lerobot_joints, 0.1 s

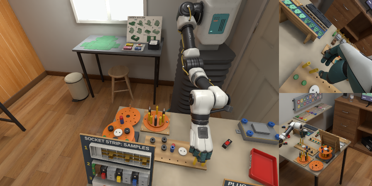R joints 48 -4 55 -4 -66 2, 687 -192 120, -1 0 -100, 100 0 -1, 20, tips 15 29 125, 24 64 125, 6 64 125, -10 40 66, -22 39 60. Torso joints 387. Base. Camera 978 -398 685, -76 -6 -65, -5 100 -4
{"j1.pos": 48.5, "j2.pos": -4.0, "j3.pos": 55.3, "j4.pos": -4.0, "j5.pos": -66.4, "j6.pos": 2.3, "grip.pos": 21, "thumb_x.pos": 14.8, "thumb_y.pos": 29.1, "thumb_z.pos": 124.8, "index_x.pos": 23.7, "index_y.pos": 64.2, "index_z.pos": 125.2, "middle_x.pos": 5.9, "middle_y.pos": 64.1, "middle_z.pos": 125.4, "ring_x.pos": -9.8, "ring_y.pos": 40.3, "ring_z.pos": 66.4, "little_x.pos": -21.6, "little_y.pos": 39.1, "little_z.pos": 60.0, "t1.pos": 387.0, "forward.pos": 0.0, "left.pos": 0.0, "turn_left.pos": 0.0}

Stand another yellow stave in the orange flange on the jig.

{"j1.pos": 48.0, "j2.pos": -4.0, "j3.pos": 52.6, "j4.pos": -4.1, "j5.pos": -62.8, "j6.pos": 2.8, "grip.pos": 21, "thumb_x.pos": 14.8, "thumb_y.pos": 29.0, "thumb_z.pos": 124.8, "index_x.pos": 23.8, "index_y.pos": 64.5, "index_z.pos": 125.2, "middle_x.pos": 5.9, "middle_y.pos": 64.3, "middle_z.pos": 125.5, "ring_x.pos": -9.8, "ring_y.pos": 40.2, "ring_z.pos": 65.9, "little_x.pos": -21.4, "little_y.pos": 39.1, "little_z.pos": 59.4, "t1.pos": 386.9, "forward.pos": 0.0, "left.pos": 0.1, "turn_left.pos": 0.0}
